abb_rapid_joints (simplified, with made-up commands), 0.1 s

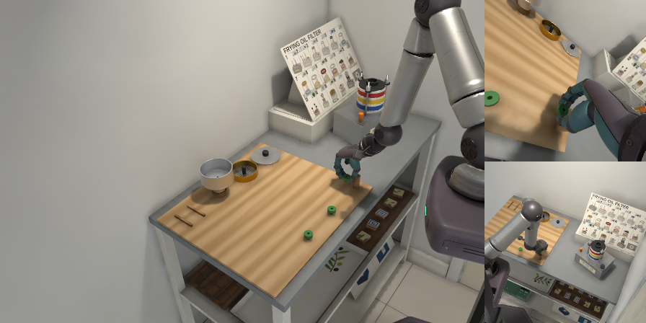R joints 53 51 15 126 -7 -31 -19, 397 -213 919, 0 0 -100, 93 -37 0, 19, tips 15 28 124, 24 62 126, 6 62 125, -10 42 57, -22 41 51. Torso joints 835. Base. Camera 198 854 1769, 39 -71 -59, -90 -42 -8
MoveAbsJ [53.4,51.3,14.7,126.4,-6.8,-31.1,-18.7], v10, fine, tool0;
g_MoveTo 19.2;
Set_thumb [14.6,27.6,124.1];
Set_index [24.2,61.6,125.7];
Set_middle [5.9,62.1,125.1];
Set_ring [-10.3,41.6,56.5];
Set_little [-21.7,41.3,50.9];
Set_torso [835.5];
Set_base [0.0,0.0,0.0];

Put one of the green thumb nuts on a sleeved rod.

MoveAbsJ [54.0,48.6,15.3,126.6,-7.1,-28.5,-18.1], v150, fine, tool0;
g_MoveTo 4.3;
Set_thumb [16.0,38.9,121.1];
Set_index [22.8,53.6,122.8];
Set_middle [5.5,57.7,122.8];
Set_ring [-10.3,43.6,55.6];
Set_little [-21.4,41.5,50.7];
Set_base [0.0,0.1,0.0];
